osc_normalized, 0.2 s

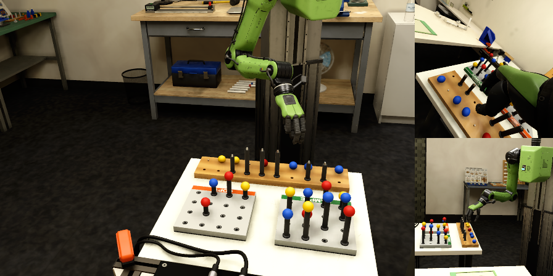R 385 -227 136, 16 -2 -99, 98 -14 16, 33, tips 15 23 124, 23 70 125, 6 71 125, -10 41 66. Camera 1395 -788 742, -85 23 -47, 28 96 -5

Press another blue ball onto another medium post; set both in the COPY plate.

[-0.004, 0.003, -0.196, 0.005, 0.001, 0.028, 0.32, 0.000, 0.000, 0.000, 0.000, 0.000, 0.000, 0.000, 0.000, 0.000, 0.000, 0.000, 0.000]
